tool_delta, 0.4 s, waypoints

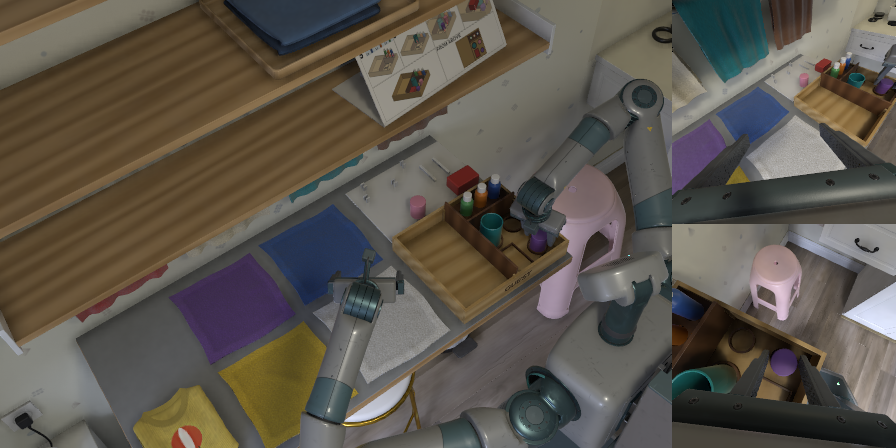R 412 1533 1162, 21 94 27, 80 0 -60, 55. L -40 1358 937, 4 70 72, 100 0 -6, 128. Base. Camera 1588, -7 78 63, 100 8 0

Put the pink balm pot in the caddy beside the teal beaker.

R506493465502500497500 L500500500500500500500 B500500500
